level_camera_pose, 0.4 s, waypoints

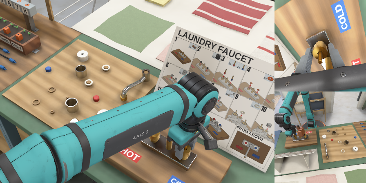R 136 780 521, 0 100 0, -75 0 -66, 38. Camera 873, 0 72 69, 100 0 0
R534695380500600500425500434038

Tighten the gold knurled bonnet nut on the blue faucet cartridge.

R534695380500600500502500400038
